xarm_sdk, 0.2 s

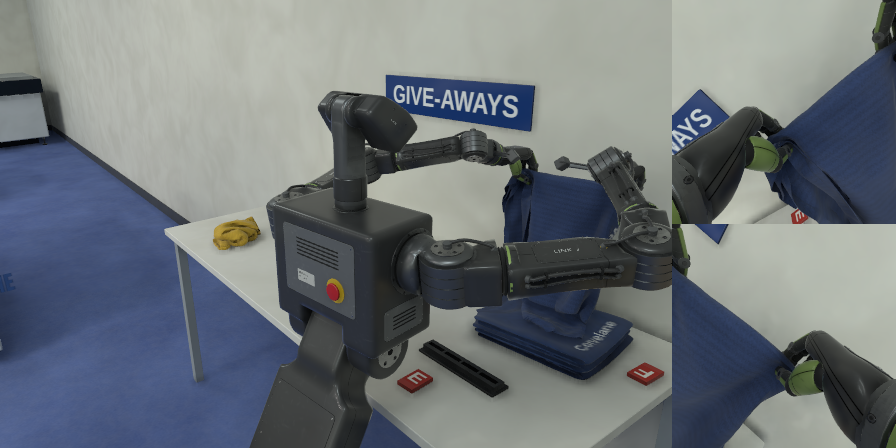R 667 -244 424, 50 8 -86, 85 13 50, 0, tips 20 48 120, 23 63 126, 5 61 125, -12 55 122, -28 56 110. L 670 -14 421, 48 -11 -87, -85 17 -50, 0, tips 19 -46 121, 20 -64 127, 5 -60 126, -13 -53 122, -28 -55 109. Base. Camera -666 -729 828, 63 70 -34, 74 -68 -3
right.set_servo_cartesian([667.0, -243.6, 424.2, 149.7, -0.3, 99.0])
right.set_gripper_position(0)
right.move_thumb(20.4, 48.3, 120.0)
right.move_index(22.8, 63.4, 126.4)
right.move_middle(5.0, 60.7, 125.3)
right.move_ring(-12.4, 55.3, 122.5)
right.move_little(-27.7, 55.9, 109.5)
left.set_servo_cartesian([670.0, -14.4, 420.8, -150.2, -0.8, -102.0])
left.set_gripper_position(4)
left.move_thumb(18.7, -46.3, 120.9)
left.move_index(20.2, -63.8, 126.6)
left.move_middle(4.7, -59.7, 126.0)
left.move_ring(-12.6, -53.1, 121.7)
left.move_little(-28.0, -54.9, 109.2)
base.move(0.0, 0.0, 0.0)

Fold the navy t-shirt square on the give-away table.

right.set_servo_cartesian([685.5, -244.7, 407.2, 148.6, -0.2, 99.0])
right.move_thumb(21.5, 77.8, 100.9)
right.move_index(20.0, 34.7, 113.8)
right.move_middle(5.0, 47.4, 118.8)
right.move_ring(-12.1, 53.8, 121.9)
right.move_little(-27.7, 55.8, 109.5)
left.set_servo_cartesian([688.4, -14.5, 403.8, -149.4, -1.0, -102.0])
left.set_gripper_position(0)
left.move_thumb(21.8, -79.2, 98.5)
left.move_index(19.7, -33.8, 113.2)
left.move_middle(4.9, -45.8, 118.9)
left.move_ring(-12.5, -53.0, 121.3)
left.move_little(-27.9, -55.3, 109.2)
base.move(0.0, -0.1, 0.0)
